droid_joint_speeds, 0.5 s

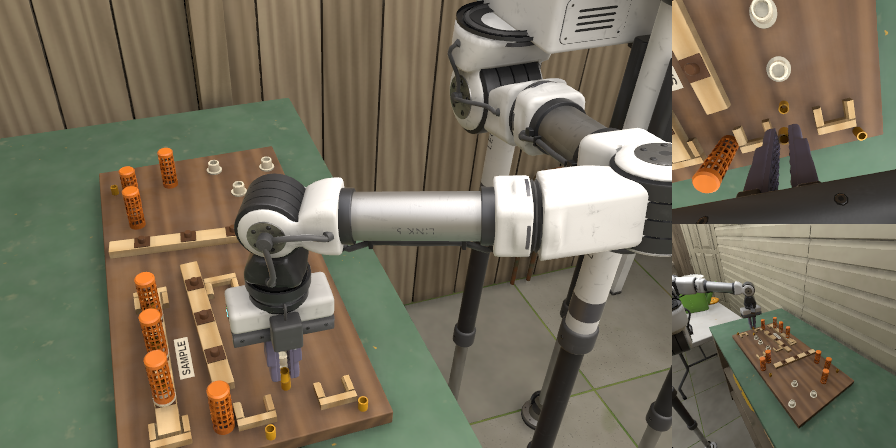R joints -91 101 91 116 81 84 67, 609 235 80, 0 0 -100, -100 4 0, 11. Torso joints 627. Base. Camera 708 753 702, -24 -75 -62, -95 30 0

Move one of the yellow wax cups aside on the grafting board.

[-0.05, -0.05, 0.08, 0.01, 0.09, -0.05, 0.04, 0.91, 0.000, 0.000, 0.000, 0.000]
